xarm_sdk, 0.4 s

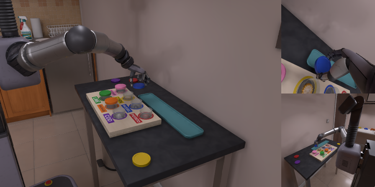R 536 -236 949, 1 0 -100, 91 -41 1, 53, tips 13 6 105, 20 71 105, 5 71 105, -8 35 48. Base. Camera -11 -1090 1336, 50 77 -40, 83 -55 -2
arm.set_servo_cartesian([536.3, -235.8, 948.7, 179.7, 0.0, 66.1])
arm.set_gripper_position(555)
arm.move_thumb(12.6, 5.7, 104.9)
arm.move_index(20.1, 71.1, 105.2)
arm.move_middle(5.2, 70.9, 104.9)
arm.move_ring(-8.3, 34.8, 47.9)
base.move(0.0, 0.0, 0.0)

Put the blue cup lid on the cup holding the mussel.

arm.set_servo_cartesian([469.7, -319.2, 947.0, 180.2, -0.1, 64.8])
arm.set_gripper_position(401)
arm.move_thumb(13.7, 18.7, 104.5)
arm.move_index(19.4, 63.6, 104.9)
arm.move_middle(5.2, 65.4, 104.1)
arm.move_ring(-8.3, 35.8, 46.9)
base.move(0.0, -0.2, 0.0)
